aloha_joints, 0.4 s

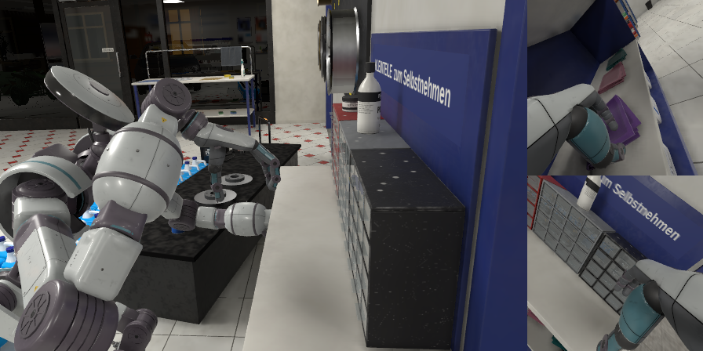R joints 114 56 -33 130 74 -103 45, 619 -222 1103, 17 1 -99, 95 25 17, 99, tips 22 -2 154, 30 118 154, 5 118 154. L joints 51 43 -13 87 83 -69 -71, 715 362 497, 14 -9 -99, -34 93 -14, 15, tips 22 -32 152, 23 -80 153, 8 -54 91. Torso joints 243. Camera 765 -1116 1422, -11 95 -31, 99 10 -5
[0.891, 0.743, -0.220, 1.520, 1.452, -1.197, -1.237, 0.12, 0.022, -0.032, 0.152, 0.023, -0.080, 0.153, 0.008, -0.054, 0.091, 1.998, 0.976, -0.573, 2.277, 1.291, -1.792, 0.782, 0.83, 0.022, -0.002, 0.154, 0.030, 0.118, 0.154, 0.005, 0.118, 0.154, 0.243]

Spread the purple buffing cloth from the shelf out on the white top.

[0.897, 0.725, -0.234, 1.482, 1.448, -1.193, -1.257, 0.19, 0.021, -0.027, 0.154, 0.022, -0.088, 0.155, 0.009, -0.054, 0.093, 1.998, 0.976, -0.573, 2.277, 1.291, -1.792, 0.783, 0.83, 0.022, -0.002, 0.153, 0.030, 0.117, 0.154, 0.005, 0.118, 0.154, 0.243]
